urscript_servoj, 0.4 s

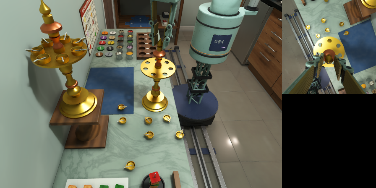R joints 43 29 112 0 39 168, 528 -465 376, 0 0 -100, -51 -86 0, 35. Torso joints 274. Camera 1197 -564 726, -71 2 -70, 3 100 1
servoj([0.7518, 0.4983, 1.9614, 0.0030, 0.6826, 2.9240])
rq_move(204)
set_torso([0.274])

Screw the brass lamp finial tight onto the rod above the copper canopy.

servoj([0.7516, 0.4987, 1.9609, 0.0023, 0.6835, 2.6166])
